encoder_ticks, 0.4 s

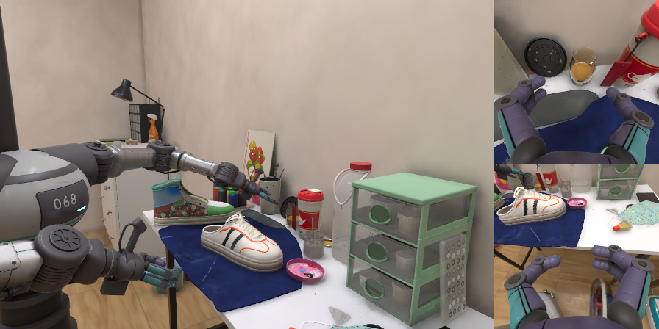R joints 97 55 69 130 28 21 -27, 349 -41 130, 52 74 -42, 82 -57 0, 30, tips 0 -21 84, 8 20 85, -8 20 85. L joints 69 83 99 89 33 38 -22, 415 498 93, 74 44 -52, 51 -86 0, 63, tips 0 38 92, 8 -37 92, -8 -37 93. Torso joints 165. Camera 581 -461 388, -25 95 -18, 97 25 0
3157,2678,2836,3522,2361,2287,1740,30,0,-21,84,8,20,85,-8,20,85,2829,2994,3173,3058,2425,2484,1803,63,0,38,92,8,-37,92,-8,-37,93,165

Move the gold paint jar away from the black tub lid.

3159,2678,2834,3522,2363,2287,1740,30,0,-21,84,8,20,85,-8,20,85,2794,2966,3203,3034,2439,2488,1781,64,0,38,93,8,-37,92,-8,-37,92,165
